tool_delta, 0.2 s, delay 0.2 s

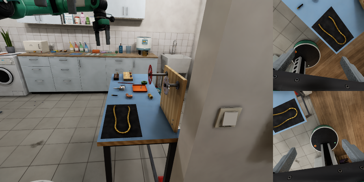R -190 -54 379, 0 100 0, -9 0 -100, 110. L -198 66 846, 7 99 -13, 66 -14 -74, 110. Camera 1350, 1 40 92, 100 -3 0

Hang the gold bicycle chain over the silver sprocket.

R500499500500500500500 L535493637500496437500
